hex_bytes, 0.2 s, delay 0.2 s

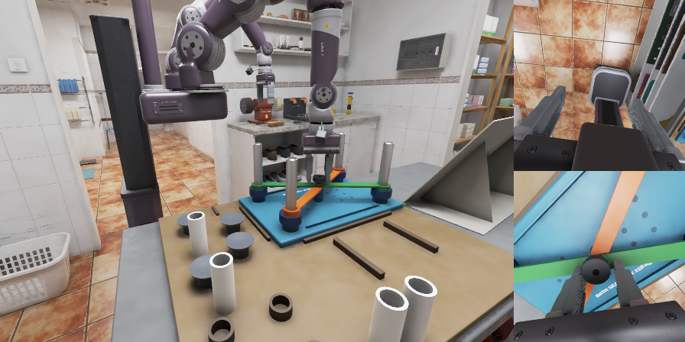R 168 240 639, 0 100 0, -100 0 6, 41. L 39 56 1196, 0 100 0, 43 0 -90, 94. Base. Camera 1192, -1 32 95, 100 2 0

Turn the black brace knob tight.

8427A58008008008009347F88037FD800800800000800800800
